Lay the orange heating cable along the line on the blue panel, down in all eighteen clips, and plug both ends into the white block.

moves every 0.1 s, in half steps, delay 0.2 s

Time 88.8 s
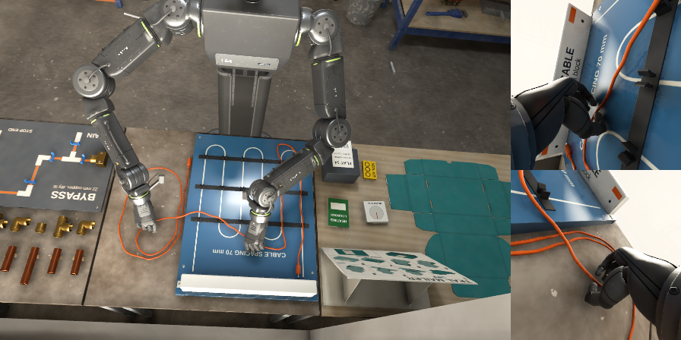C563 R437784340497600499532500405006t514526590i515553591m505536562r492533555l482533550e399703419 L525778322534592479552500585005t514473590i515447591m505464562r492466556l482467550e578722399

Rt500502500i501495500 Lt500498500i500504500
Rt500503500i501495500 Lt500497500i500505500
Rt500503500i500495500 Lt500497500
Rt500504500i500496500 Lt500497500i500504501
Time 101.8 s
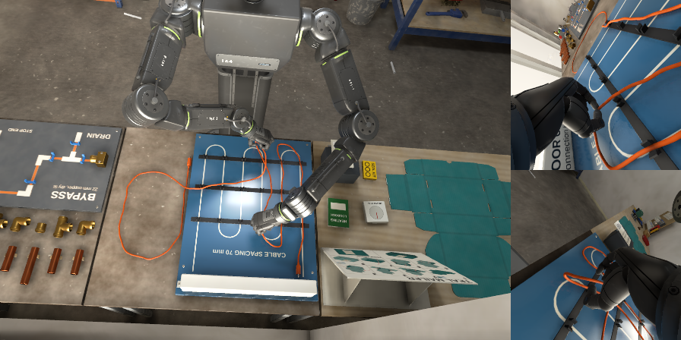C563 R526765408501599487599500512013t514521591i515558591m505536562r492534555l482533550e444682385 L527771333499597474600500497000t514468591i516455592m506463555r492465549l482466544e595710397

hold
R507502505494490499500e504506499
R511506507490480497500e506516501
R513516508485474496500e504528503
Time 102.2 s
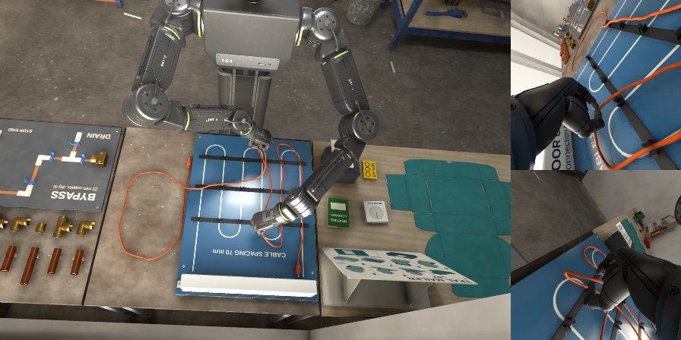C563 R526765408502599487599500514013t514521591i515558591m505536562r492534555l482533550e444682385 L527770333499597474600500497000t514468591i516455592m506463555r492465549l482466544e595710397

R511524507485474496500e501536506
R509534507485478496500e495550511
R505542505487482496500e492554513
R498540502e492546513
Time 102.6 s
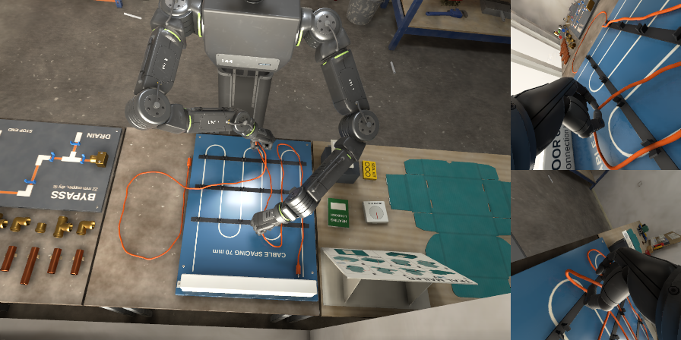C563 R528768409506598479596500529013t514521591i515558591m505536562r492534555l482533550e444686385 L527770333499597474600500497000t514468591i516455592m506463555r492465549l482466544e595710397

R494536501
R490530497
R488526498
R490516499
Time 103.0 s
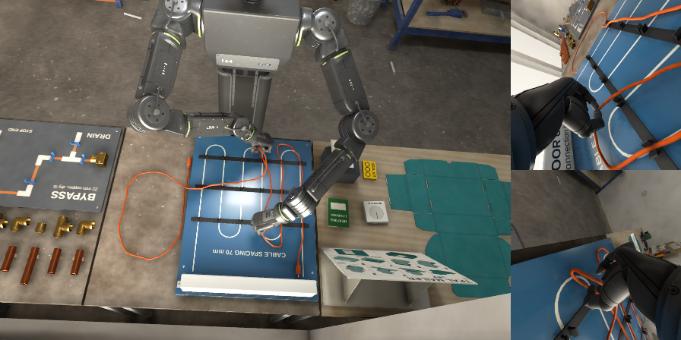C563 R528775409509597476594500535013t514521591i515558591m505536562r492534555l482533550e443694387 L527770333499597474600500497000t514468591i516455592m506463555r492465549l482466544e595710397

R494508501
hold
hold
hold
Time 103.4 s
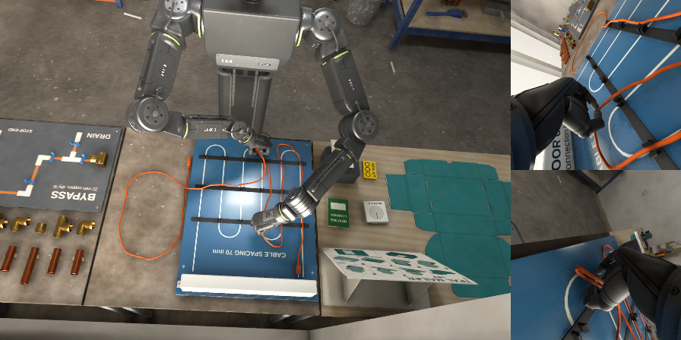C563 R527778408509597476594500535013t514521591i515558591m505536562r492534555l482533550e442697388 L527770333499597474600500497000t514468591i516455592m506463555r492465549l482466544e595710397

R496502503500494500500
R494506501500490500500
R494506501500490500500
hold
hold
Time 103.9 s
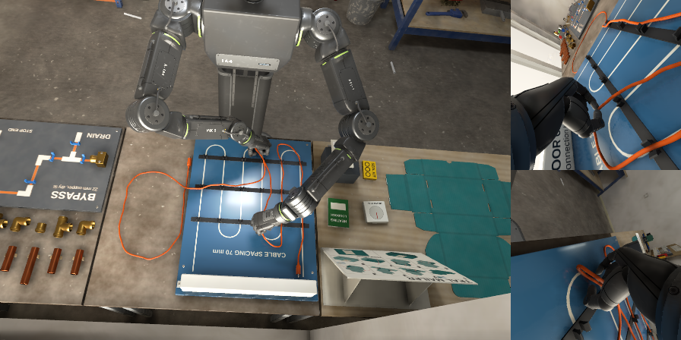C563 R526779408510597476592500538013t514521591i515558591m505536562r492534555l482533550e442696388 L527770333499597474600500497000t514468591i516455592m506463555r492465549l482466544e595710397

Ri500499501
hold
Rt500502500i500498501
Rt500505500i500495500
hold
Ri501495500
Ri500496501
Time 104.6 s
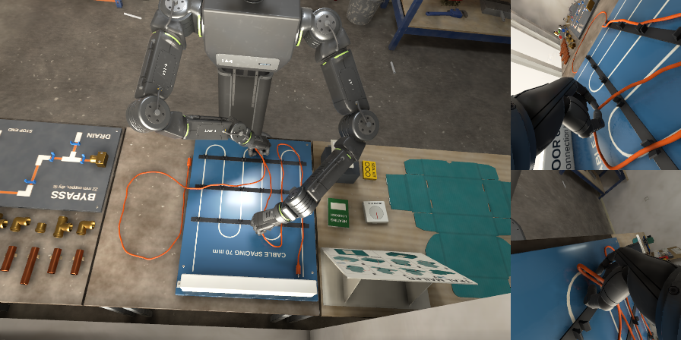C563 R526779408511597476592500539010t514523591i514556591m505536562r492534555l482533550e443695388 L527770333499597474600500497000t514468591i516455592m506463555r492465549l482466544e595710397

Rt500501500i500496501
Rt500501500i500496501
Rt500502500i500495500
Rt500503500i500495500
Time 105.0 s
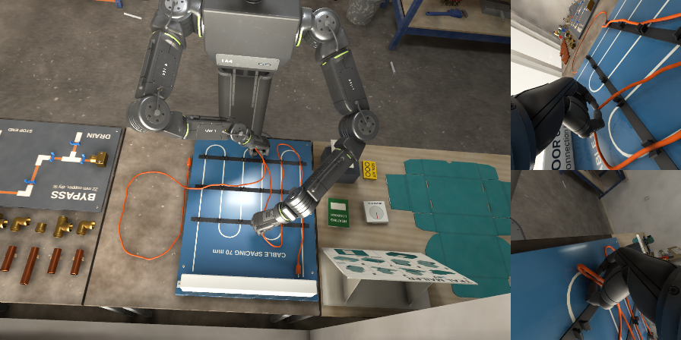C563 R526779408511597476592500539004t514527590i515551591m506536562r492534555l482533550e443695388 L527770333499597474600500497000t514468591i516455592m506463555r492465549l482466544e595710397

Rt500504500i500495500
Rt500504500i500496500
Rt500504500i500496500
Rt500504500i501496500
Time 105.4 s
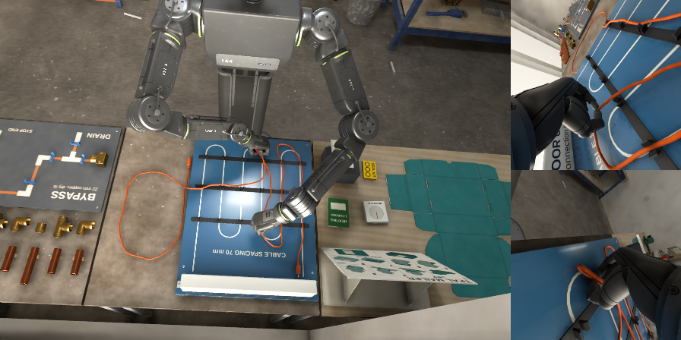C563 R526779408511597476592500539000t514529591i516546591m506536562r492534555l482533550e443695388 L527770333499597474600500497000t514468591i516455592m506463555r492465549l482466544e595710397

R498502500t500505499i501495499
Rt500500499i500499500
Rt500504498i500496498m500500499
Rt501508496i501493496m500500497r500500498l501500498
Rt501510495i502491495
Rm500500497r500500497
Rm500500497l500500498
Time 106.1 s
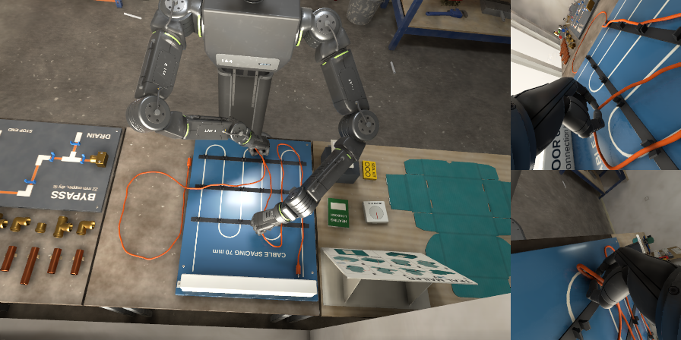C563 R526779408510597476592500539000t515531591i516544592m506536561r492534554l482533549e443695388 L527770333499597474600500497000t514468591i516455592m506463555r492465549l482466544e595710397

Rr500500498
Rm500500497r500500498l500500498
Rr500500498l500500498
Rm500500497r500500498
Rr500500498l500501498
Rm500500498r500500498
Rm500501498r500501498
Rl500501499
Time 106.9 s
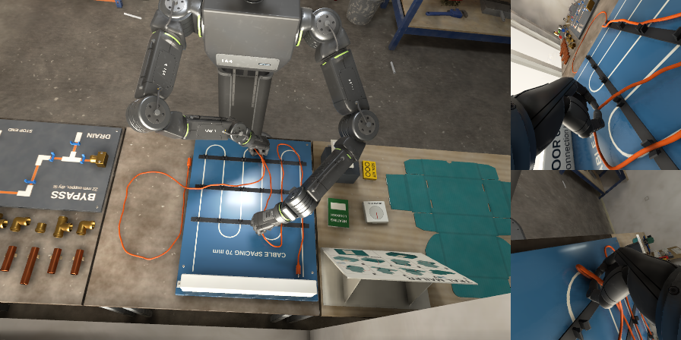C563 R526779408510597476592500539000t515531591i516544592m506537554r492534549l482534544e443695388 L527770333499597474600500497000t514468591i516455592m506463555r492465549l482466544e595710397

hold
R503500504498508500500r499501499 L498496502
R507498505498518500500 L498492502
R511496509500526500500 L498490502
R512494513500530500500r500501499 L498490502
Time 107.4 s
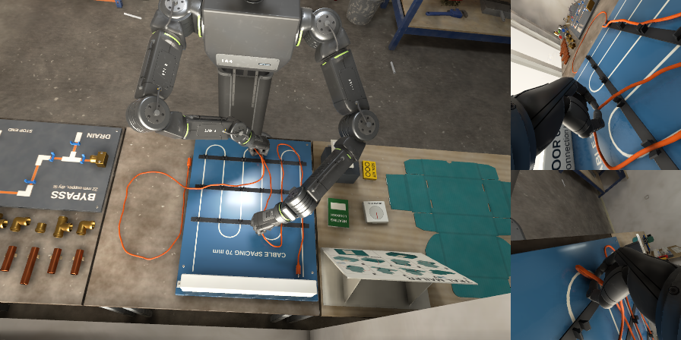C563 R527779408510597476593500537000t515531591i516544592m506538553r492535547l482535543e443695388 L527770333499597474600500497000t514468591i516455592m506463555r492465549l482466544e595710397

R512494515500530500500t500507496i501494496
R510496517500530500500t500505498i501496498r500501500
R508498517500530500500m500500501r500500501 L498500502
R506498517502530500500l500500501 L498502502
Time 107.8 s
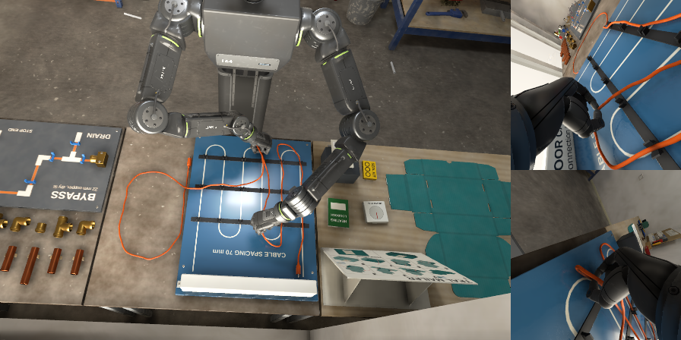C563 R529778410505597475598500521000t515531591i516544592m506538553r491536547l482535543e440703391 L527769333499597474600500497000t514468591i516455592m506463555r492465549l482466544e595709397

R504498518502528500500m500500502 L498508502
R504500516504522499500 L500516502
R502502512502516500500r500499501 L500524502
R501502508502510500500 L500530502
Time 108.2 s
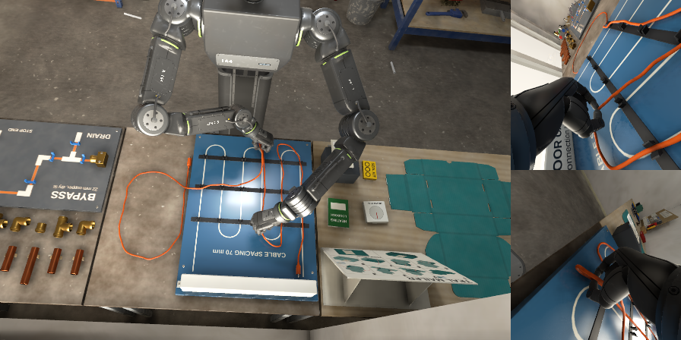C563 R530778412500597476600500503000t515531591i516544592m506538554r491536548l481535544e440711395 L527770333499597475600500497000t514468591i516455592m506463555r492465549l482466544e595710397

L498530502
R499502504t501506497i501494497 L498528502
R501502504t500506497m500500499r500501499 L498524502
R501504504i500495497 L498520502
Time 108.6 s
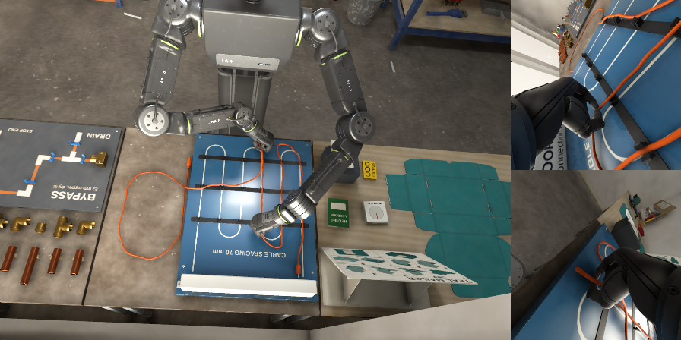C563 R530778413499597477600500497000t515531591i516544592m506538555r492535549l481535544e440715397 L527775333499597475600500497000t514468591i516455592m506463555r492465549l482466544e593712397

R506504503i500494497 L494514503
R512502500t501507496i501494496l500500499 L488508504
R518502500t501508496i502493496m500500499r500500499 L484504504t501494497i501505497
R520502499t501509495i502492495 L484504504t501493497i501506497m500500499r499499499
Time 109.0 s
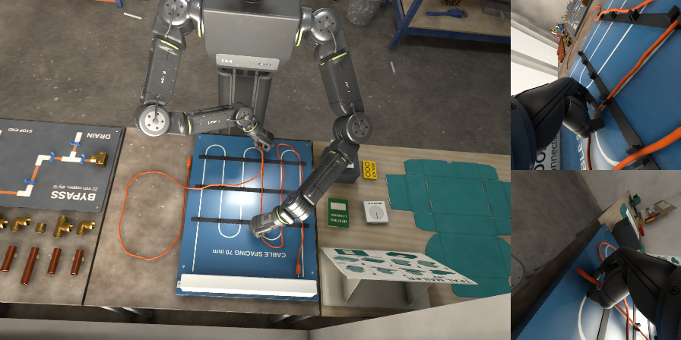C563 R530779414499597477600500497000t515530591i516544592m506538554r492536548l481535544e440715398 L526779333499597474600500497000t514469591i516456592m506463555r492465549l482466544e592714398

R514502500t500510495 L488504504t501492497l500499499
R508502501 Lt501491496i501507496
Lt501490496m500500499
Lt501489495i501508496r500500499
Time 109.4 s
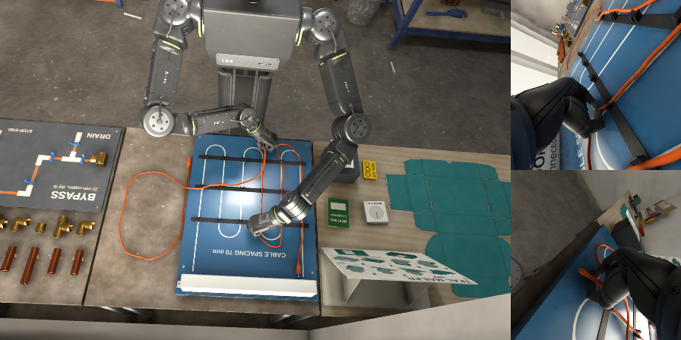C563 R534779413499597477600500497000t515530591i516543591m506538553r492536547l481535543e443715397 L525779333499597474600500497000t515469590i516456591m506463554r491464548l481465544e591714398

hold
hold
L498504502i498507496
hold
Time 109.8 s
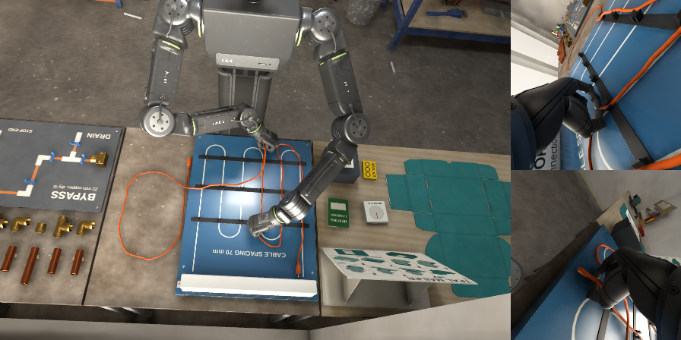C563 R534779413499597477600500497000t515530591i516544591m506538553r492536547l481535543e443716397 L524778333499597474600500497000t516469591i520457591m506463553r491464547l481465543e590714397

Rt501507497i501496497m500500501r500500501l501500501 Lt499492496i497504497m500500501r500500501l501501501
Rt500499499i500505500m500500503r500499503l500500503 Lt498501499i496496499m500500505r500500503l501501503
Rt500493500i499512500m499500506r500498507l501498505 Lt498508500i496488500r500502507l500501504
Rt499491501i498513501m500499507r500499504l500499504 Lt499509500i497486500m500502507l500501503
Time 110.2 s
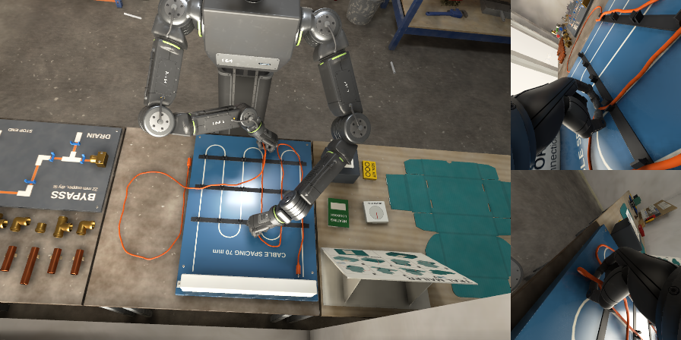C563 R534779413499597477600500497000t515530591i516544591m506538553r492536548l482535543e443716397 L524779333499597475600500497000t516469591i519456591m506463554r491464548l482465543e590714397

Rt500491501i498513501m500499507 Lt499510501i497486502m500501506l501502503
Rt500493500i498509500r500500502l500500501 Lt500508501i497490501r500501502l501501503
Rt500495500i499507501l500500501 Lt500506501i498493501r500500502l501501502
Ll500500502
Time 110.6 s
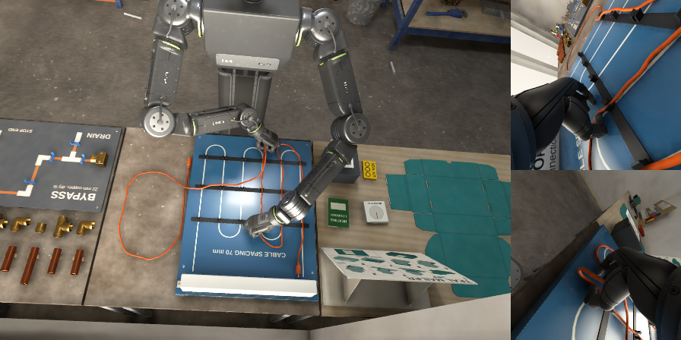C563 R534779413499597477600500497012t514522591i514557591m506536561r492534552l482534548e444716397 L524779333499597475600500497011t514478590i515444590m506464562r491466554l482467548e590714397

R490500499t500501499i500500501r500500502l501499502 L500500502t500497500i500503500m500499499
R478498499t500506499i500496499m500500498r500500499l501499500e479488497 L500496502t500492498i501508498m500500497r500500498l500499498
R466496499t500509498i501491498m500500497r500500498l501500498 L500484502t501490497i502511497l501500498
R461494497t500509498i501491497 L498470502m500500497l501500498e511480492
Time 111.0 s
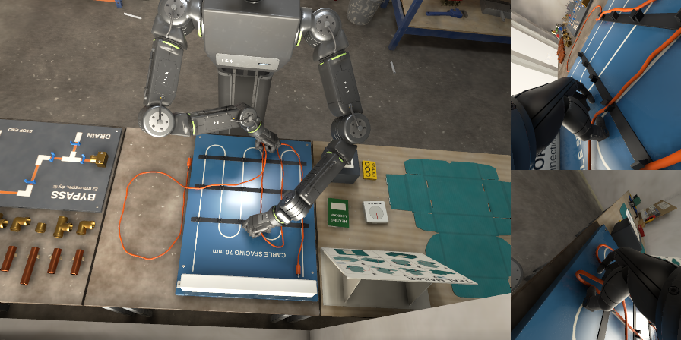C563 R533779413499597477600500497016t514519590i514561591m506536563r492534555l482533549e443716397 L524779333499597474600500497015t514480590i514441591m506463562r491466556l482467550e590714397

R464482499t501506498i501494498m500500497r500500498 L499456504t500504501i499496502m500500502r500500501l500500502
R472466500t500495502i499504502m500500502r500500502l500500502 L499448508t500507502l500500502
R482448500m500500502r500500502l500499503 L500440514t500506503
R488436500m500500503l500499502 L501440522t500502501r500500501
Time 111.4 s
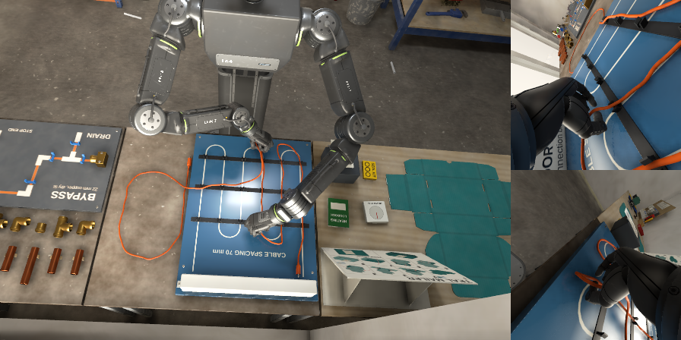C563 R527777412499597477600500497003t515529588i515551589m506536559r492534552l482533547e437713397 L524774333499597474600500497006t515474589i515447590m506464560r491466554l482467549e592712397

R483436496502502500500r500500502l500500501 L499444526
R468442490502504500500r500500501e464454491 L498454531502504500500
R443444481502508500500e439444500 L499454540504508499500
R420440472502512500500e415430511 L497450551504510499500
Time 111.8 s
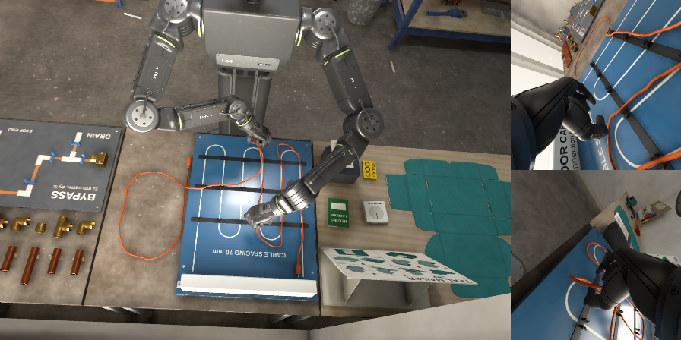C563 R524767412499597477600500496012t514522591i514557591m506536562r492534555l482533550e434707395 L524764337499597474600500497012t515478590i514442591m506464562r491466556l482467550e597707397

R401436467504514499500e393420528 L496448563506512499500
R390438464504516499500e383414546 L497450569506514499500
R382456461506518499500 L498462575506516499500
R377476456506520499500 L498478577506516501500
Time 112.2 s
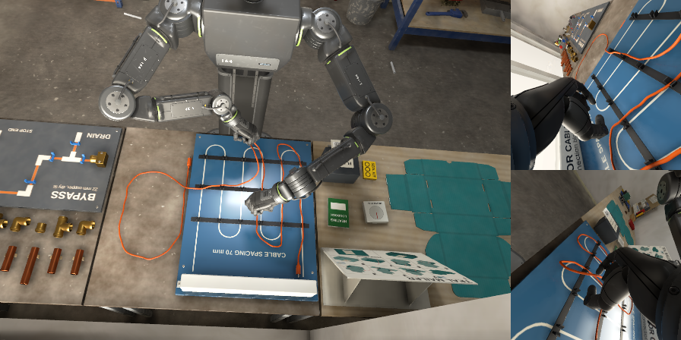C563 R510756407498598479599500490013t514521591i514557591m506536562r492534555l482533550e420696397 L524755346498597477600500491012t515478590i514442591m506464562r491466556l482467550e603703398

R373490454506520499500 L496492579508516499500
R371496455504520501500 L497498581508516499500
R371498455504520501500 L497498581508516499500
R373500454504520499500e435472616 L499500581508516499500
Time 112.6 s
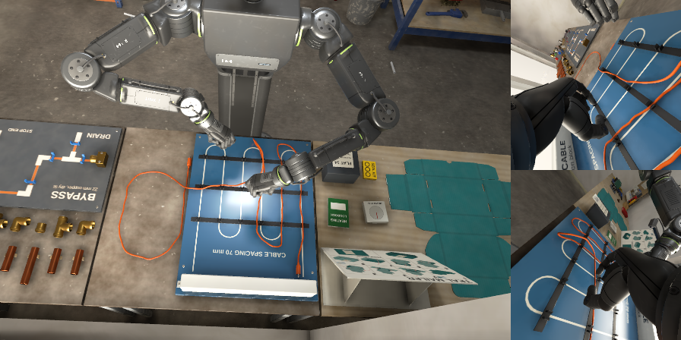C563 R488752399497598483598499478013t514521591i514557591m506536562r492534555l482533550e399684411 L523752359497598480598500482012t515478590i514442591m506464562r491466556l482467550e608702401

R373498452504518499500e447488616 L499500581508516499500
R371496455504518499500e458494610 L499500581508516499500
R371486455504518499500 L499496581508516499500
R373478456506520499500 L498492579506516497500
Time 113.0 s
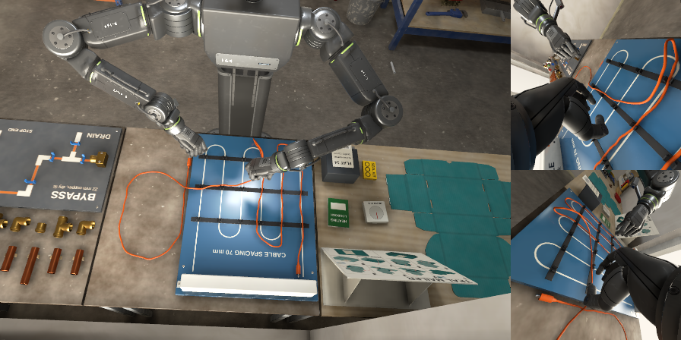C563 R466752391496599486594499467013t514521591i514557591m506536562r492534555l482533550e386678432 L523752373496599484596500472012t515478590i514442591m506464562r491466556l482467550e611702404

R377470456506520499500 L500486579506516497500e511492507
R379470458504518499500 L500482577506516497500e508490503
R388472460504516499500 L499480571508514499500
R401474467504514499500 L498482563506512499500
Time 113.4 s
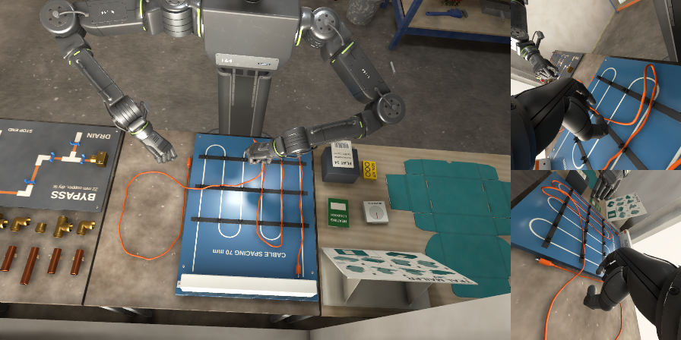C563 R443748383495599490590500456013t514521591i514557591m506536562r492534555l482533550e381676448 L522750387496599488593499463012t515478590i514442591m506464562r491466556l482467550e614702407

R422478472502512500500 L501486550506510499500
R443484479502508500500 L501490538504508497500
R466490488 L501494524
R485496496500502500500
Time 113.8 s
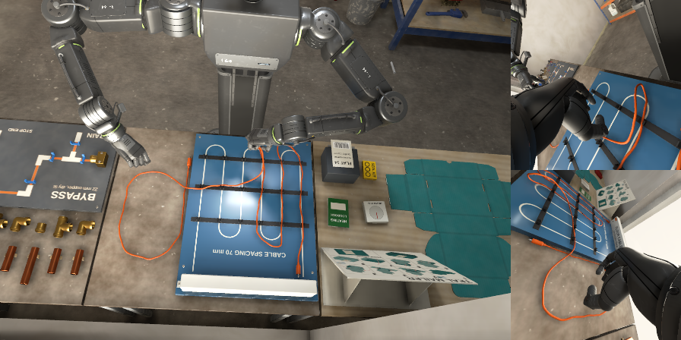C563 R426744377496600492586499449013t514521591i514557591m506536562r492534555l482533550e381676455 L522747397496600492590500457012t515478590i514442591m506464562r491466556l482467550e615701407

R498498500
L502498502
hold
hold
hold
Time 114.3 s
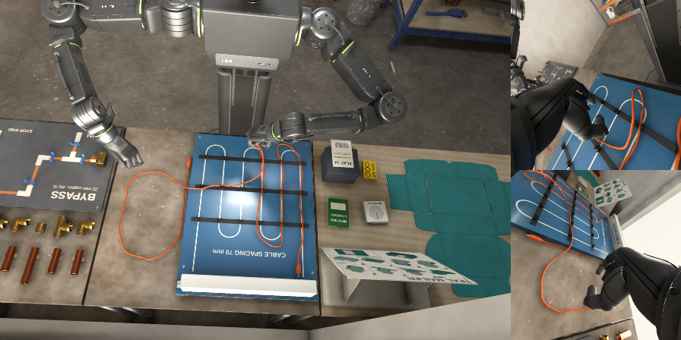C563 R423743376496600492585499448013t514521591i514557591m506536562r492534555l482533550e381676455 L522747399497600492590500455012t515478590i514442591m506464562r491466556l482467550e615701407

hold
R504498501 L502500502
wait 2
L502500502
R503498504
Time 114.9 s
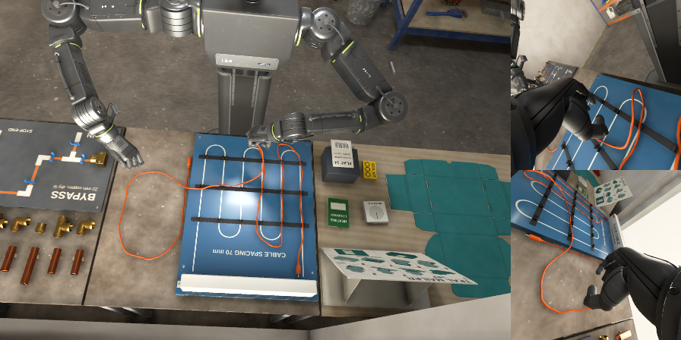C563 R423743375496600492585499448013t514521591i514557591m506536562r492534555l482533550e381676455 L522747399497600492590500455012t515478590i514442591m506464562r491466556l482467550e615701407

hold
R508500501500506500500 L503504504500498500500
R526508499500516502500 L505514507502490500500
R548520496502530502500 L508528511504478499500
R572532492502544500500 L510542515504468499500
R589540490502552498500 L513548519504460499500
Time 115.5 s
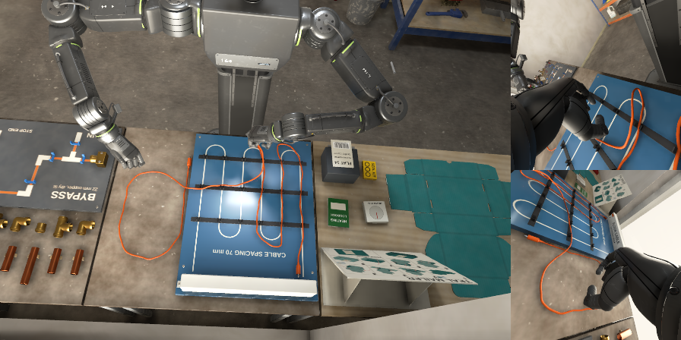C563 R425744375495600493583500445013t514521591i514557591m506536562r492534555l482533550e381676455 L522748399497600493590500457012t515478590i514442591m506464562r491466556l482467550e615701408

R599546489502556498500 L513548519502456500500
R605550488501558496500e526518396 L511542519500456500500
R609554486501560494500 L510536517496458501500
R607554484499558492500 L508530515496460501500
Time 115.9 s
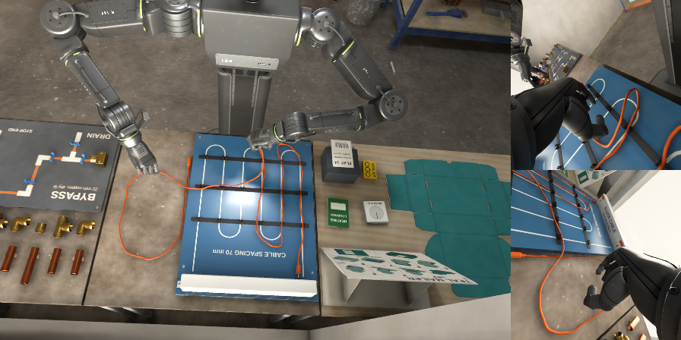C563 R438751374493600497564502424013t514521591i514557591m506536562r492534555l482533550e382677445 L524756402499600495598500478012t515478590i514442591m506464562r491466556l482467550e618704414

R601556485499556492500 L508526513494460501500
R587556488499548492500 L506524511496462501500
R568556493499540494500 L503524510496462501500
R548554496498530498500e548552449 L503524508498464500500
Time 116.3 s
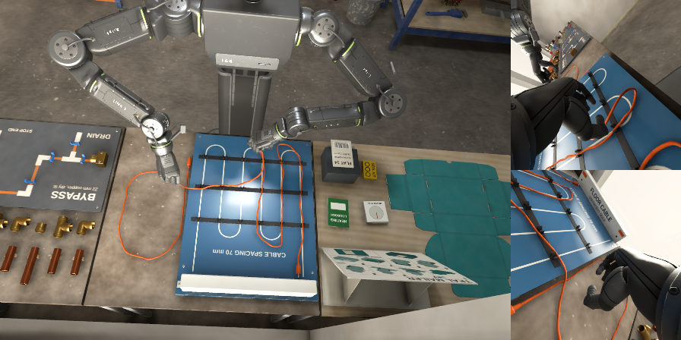C563 R456760371496600500535501406013t514521591i514557591m506536562r492534555l482533550e389684425 L526761404500600493600500503012t515478590i514442591m506464562r491466556l482467550e621709421

R530552498498520500500e540542464 L501524506498464500500
R518548500498514500500e531534476 L501522506500470500500
R510542501 L501520504500478500500
R504534501 L500518502498486500500
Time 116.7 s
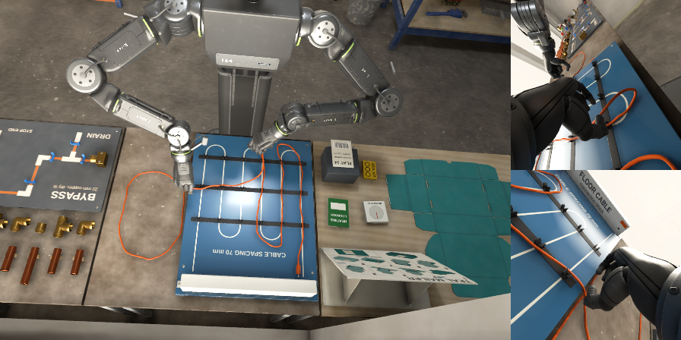C563 R466770370498600500515500401013t514521591i514557591m506536562r492534555l482533550e398694415 L526766405502600492597500526012t515478590i514442591m506464562r491466556l482467550e621713427

R500530502 L500518502498490500500
R500524502500500500500 L500516502
hold
hold
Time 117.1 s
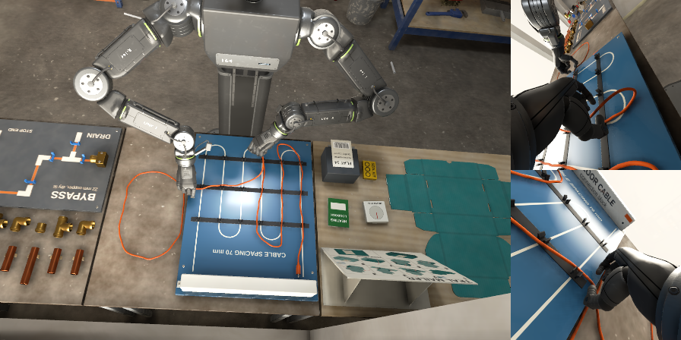C563 R468777369498600500512500401013t514521591i514557591m506536562r492534555l482533550e401698414 L526769405502600492593501536012t515478590i514442591m506464562r491466556l482467550e620717430

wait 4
R498498500
hold
hold
hold
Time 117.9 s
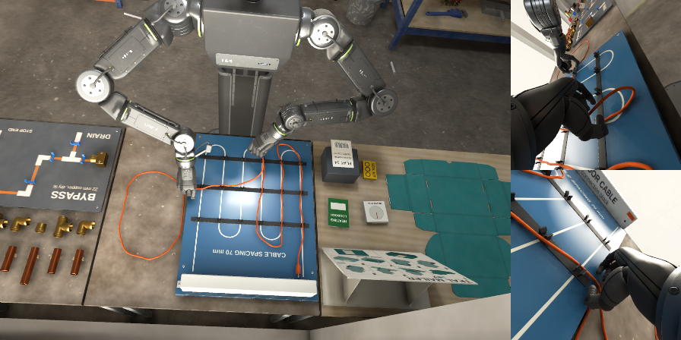C563 R468779369498600500512500401013t514521591i514557591m506536562r492534555l482533550e402699414 L526771405502600492593501537012t515478590i514442591m506464562r491466556l482467550e620717430

R499496504 L503492504
L504486503
L503486504
hold
R500498502
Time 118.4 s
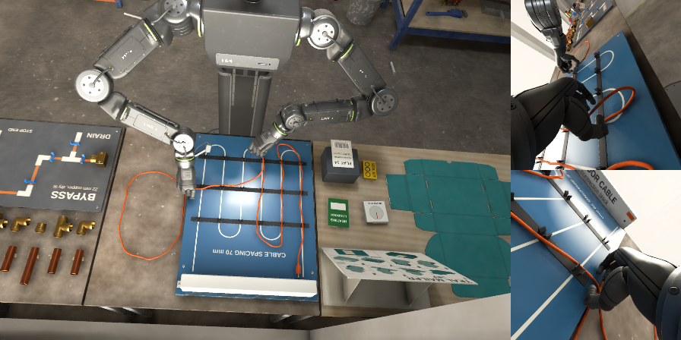C563 R467779370498600500512500401013t514521591i514557591m506536562r492534555l482533550e401699414 L527770406502600492593501537012t515478590i514442591m506464562r491466556l482467550e620717430

hold
hold
Rt500505500i500495500 Lt500495500i500505500
hold
hold
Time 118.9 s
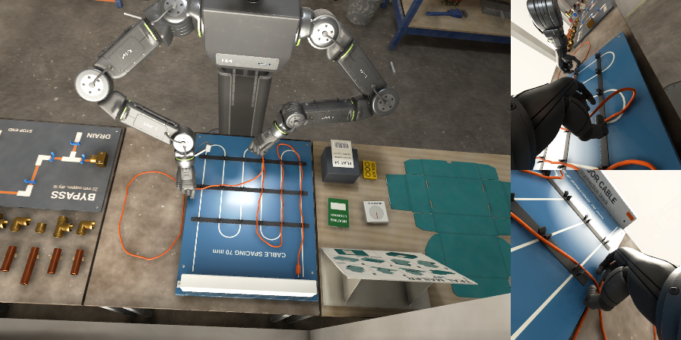C563 R467779370498600500512500401013t514521591i514557591m506536562r492534555l482533550e401699414 L527769406502600492593501537012t515478590i514443591m506464562r491466556l482467550e621717430

Ri500495500 Li501505500
Rt500501500i500495500 Li501505500
Rt500501500 Lt500499500
Rt500502500i500495500 Lt500498500i500505500
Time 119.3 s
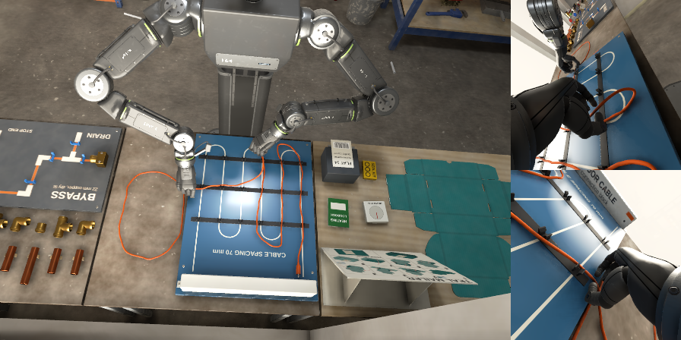C563 R467779370498600500512500401005t514526591i515551592m506536562r492534555l482533550e401699414 L527769406502600492593501537004t515473590i515449591m506464562r491466556l482467550e621717430

Rt500503500i500495500 Lt500497500i500505500
Rt500504500i500495500 Lt500496500
Rt500504499i501495499 Lt500496500i501505500
Rt500505500i501495499 Lt500496500i501505499
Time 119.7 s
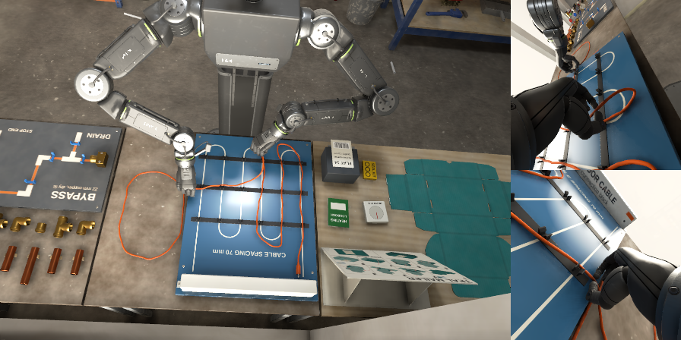C563 R467779370498600500512500401000t514528591i516546592m506536562r492534555l482533550e401699414 L527769406502600492593501537000t515471591i516454592m506464562r491466556l482467550e621717430

Ri501495498 Lt500495500
Rt501505499i501495498 Lt500499499i500501499
Rt501504497i501495497 Lt500495497i500505497r500500499
Rt501508495i501492494m500500498r500500498l500500498 Lt501492495i502508494m500500498r500500497l500500498
Rt502511494i502490493m500500497l501500498 Lt501490494i502510493m500500497l501500498
Rr500500497 Li502510494
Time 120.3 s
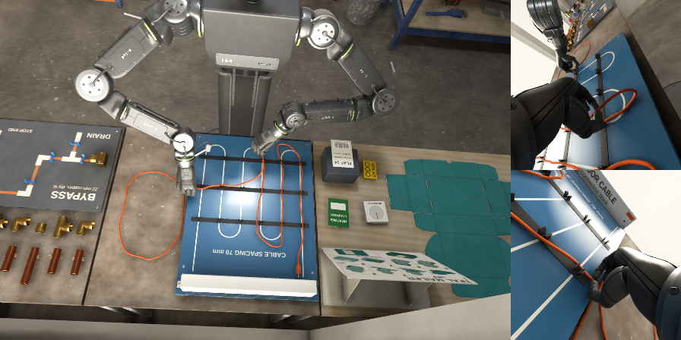C563 R467779370498600500512500401000t514530592i516544593m506536562r492534555l482533550e401699414 L527769406502600492593501537000t515470591i516456592m506464562r491466555l482467550e621717430

Rm500500497l501500498 Lm500500497r500500498l501499498
Rm500500497r500500498 Lm500500497r500500498
Rr500500498l500500498 Lr500500498l500500498
Rm500500497r500500498l500500498 Lm500500497r500500498l500500498
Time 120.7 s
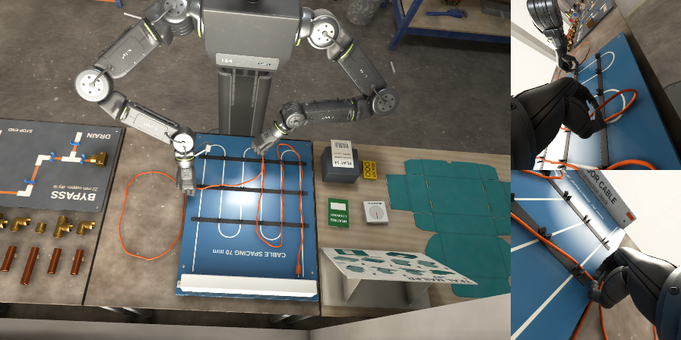C563 R467779370498600500512500401000t514531591i516544593m506536558r492534552l483533547e401699414 L527769406502600492593501537000t515470591i516456592m506464559r492466552l483467547e621717430

Rr500500498 Lr500500498
R500486502m500500497r500500498l500500498 Lm500500497r500500498l500500498
R498466500r500500498l500501498 L498498502r500499498l500499498
R491446493500496500500m500501498 L492498501m500499498
R475432479500488502500r500501498 L480500503500502500500
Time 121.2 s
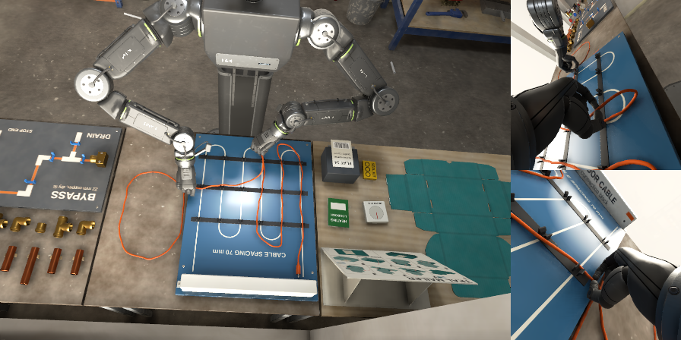C563 R467778370498600500512500401000t514531591i516544593m506537555r492534550l482533545e401699414 L527769406502600492593501537000t515470591i516456592m506464555r492467550l482467545e621717430

R462426459499476504500l500501499e473436510 L464502505500506500500r500499499l500499499
R457424435499466506500 L444504507500510500500
R464434414499456506500r499501499 L428506508500514500500
R482446397497448508500l500501500 L420508509500516500500r500499499e429540455
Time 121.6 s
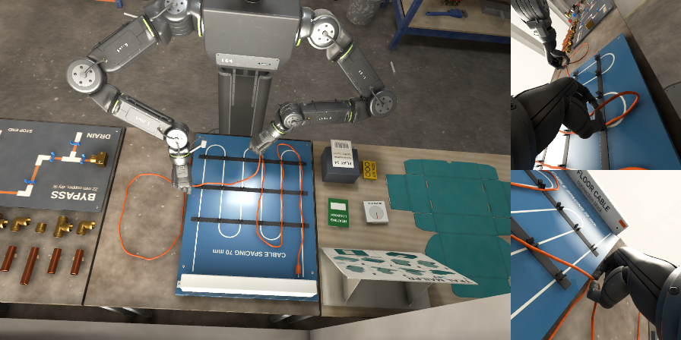C563 R464768366497600499518500402000t514531591i516544593m506537553r492534548l482534543e397692416 L524769406502600492593501536000t515470591i516456592m506463553r492465548l482465543e618719429

R502464393495440509500r499501500 L424508508500518500500e432532457
R521480400493436509500r500501500 L437508508500518500500
R537492414493436509500 L455506508500520500500
R552498433491436509500 L473502508500520500500
